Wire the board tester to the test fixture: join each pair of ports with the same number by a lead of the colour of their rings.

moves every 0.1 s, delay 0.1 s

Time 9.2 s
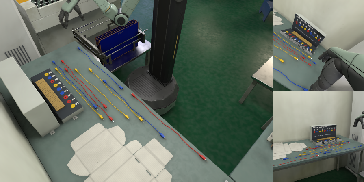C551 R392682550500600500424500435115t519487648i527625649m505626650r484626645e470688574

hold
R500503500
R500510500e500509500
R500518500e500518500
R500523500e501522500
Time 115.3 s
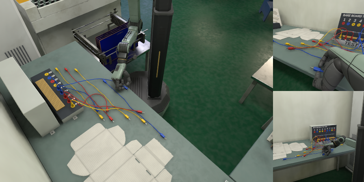C551 R478750461536587465430500428009t522536629i523576631m508552589r487549579e495712589

hold
hold
hold
Rt500504500i500496500
Rt500505500i501495500
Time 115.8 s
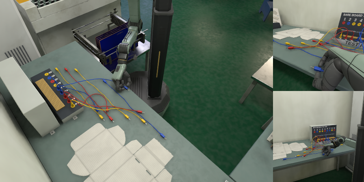C551 R478751461536587465430500428009t522536629i523576631m508552589r487549579e495712588

Ri501495500
Ri501495500
Ri500495500
Rt500498499i500499499
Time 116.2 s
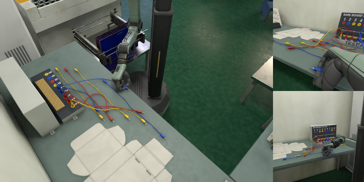C551 R478751461536587465430500428002t522541629i524570631m508552589r487549579e495712588

Rt501511494i502488493m500500498r500500498
Rt503523488i505479486m500500496r500500496
Rt504529483i506473481
Rm500500496r500500497
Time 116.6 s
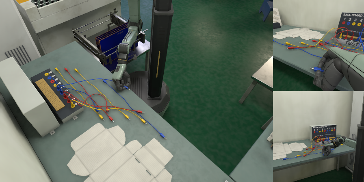C551 R478751461536587465430500428000t522542628i524569630m508552586r487549577e495712588

Rt505529482m500500496r500500497
Ri506472479m500500496r500500497
Rt505529481m500500496r500500497
Rm500500496r500501497
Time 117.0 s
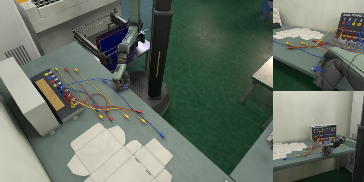C551 R478751461536587465430500428000t522542629i525568631m508552581r487549573e495712588

hold
R500499500m500501497r500501497
R500497500
R497492499500501499500
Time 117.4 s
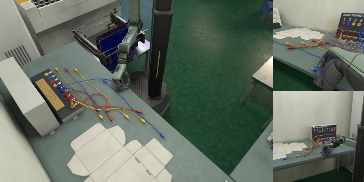C551 R478750461536587465430500428000t522542629i525568632m508553577r487550569e495712589

R494487498500502498500m500501499r500502499
R489480496500505497500
R482473494500509496500
R475468491500513493500
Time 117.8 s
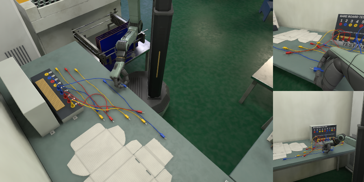C551 R475743459537585463426502433000t522542629i525568632m508554576r487552568e495713586

R470464489501517491500
R466462488501520490500
R462463487501522489500
R459464486501523488500
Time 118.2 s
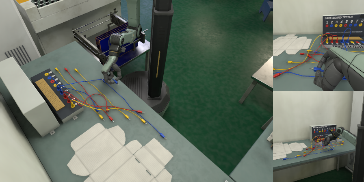C551 R461727454537580453412514455000t522542629i525568632m508554576r487552568e493715574

R458466485501523488500
R456469484501523488500
R455472484501522488500
R453476483501522489500
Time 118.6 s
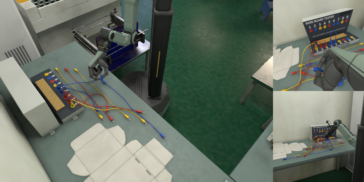C551 R442713447534574441406532487000t522542629i525568632m508554576r487552568e484714554

R452480482501523489500
R451485482501523489500
R450490482501522489500
R451495481501522488500
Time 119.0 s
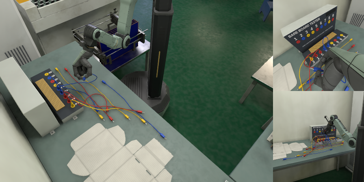C551 R420705439525569432415549518000t522542629i525568632m508554576r487552568e471708535

R453500480501523488500
R457505479501523489500
R462510477501523489500
R467513476500521490500
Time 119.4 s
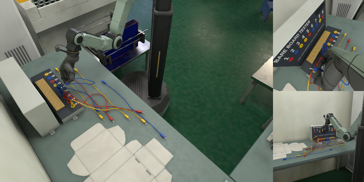C551 R400706430513566426436563545000t522542629i525568632m508554576r487552568e458698521

R472514476500519491500
R476513478501516493500
R479511480501511495500
R482509483500507497500
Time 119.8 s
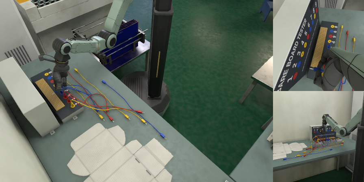C551 R387711420502566425459569559000t522542629i525568632m508554576r487552568e449688511

R487506487
R492503491
R495501494
R497501497500500500500
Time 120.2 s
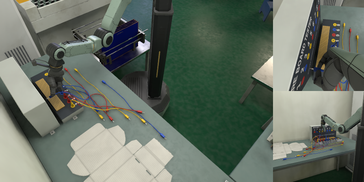C551 R381713415501566425463570561000t522542629i525568632m508554576r487552568e445682506

hold
hold
hold
hold
R499499498501501499500
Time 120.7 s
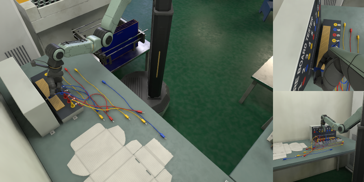C551 R380714414500566425463570561000t522542629i525568632m508554576r487552568e445681505

R497498496502501497500
R497498497
R497499498
R497500498
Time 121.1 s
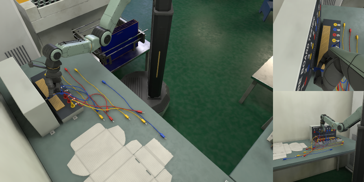C551 R379713413502567426466570563000t522542629i525568632m508554576r487552568e443678503

R497499498
R497500497
R497500497
hold
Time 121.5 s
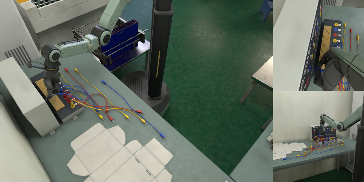C551 R378713412502567426466570563000t522542629i525568632m508554576r487552568e442676502

hold
R496499497
R493500495
R494499496
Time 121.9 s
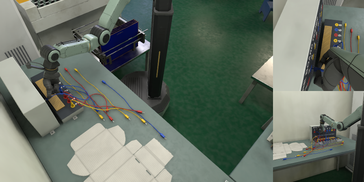C551 R377713411502567426466570563000t522542629i525569632m508554576r487552568e441675502

R497499498
hold
hold
R499500499t504522487i504477485
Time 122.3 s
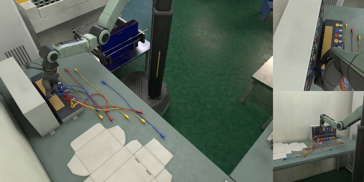C551 R376713410502567426466570563000t521543628i525569632m508554576r487552568e441674501

Rt501508496i501491495
R500500500t500499500i499500500
Ri500501500
Rt501499500
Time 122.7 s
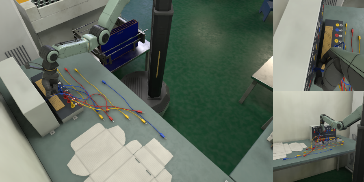C551 R376713410501567426466570563002t520541629i524569632m508554576r487552568e441674501

R501500500t501499500i501501500
R504500502t501497500i500503500
R507501504t501494500i499507499m500499504r500499503
R508501505t501496500i499506498m500498508r500499506
R507501505t501499500i499502499m500498509r500499506
